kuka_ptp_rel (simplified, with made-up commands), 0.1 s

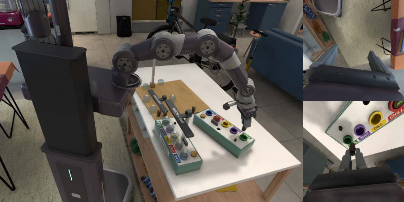R joints 82 65 3 69 10 24 -19, 159 -769 153, 12 -32 -94, 95 32 1, 17. L joints 45 21 18 99 0 42 -45, 336 462 296, 0 0 -100, 0 100 0, 94. Torso joints 837. Base. Camera -691 -436 803, 80 14 -58, 21 -97 6

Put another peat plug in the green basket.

R: PTP_REL {A1 0.23, A2 1.05, A3 0.04, A4 -0.89, A5 0.25, A6 -0.18, A7 -0.47}
R: GRIP(17.1)
